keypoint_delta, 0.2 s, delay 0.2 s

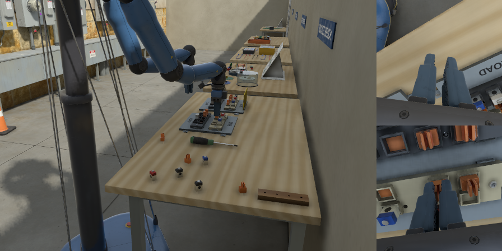R 147 509 1570, 0 100 0, 26 0 97, 9. L 5 467 1855, 0 100 1, 82 0 57, 14. Base. Camera 564, 0 34 94, 100 0 0

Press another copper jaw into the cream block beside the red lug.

R500497500497501489503501511 L500500500 B500500500
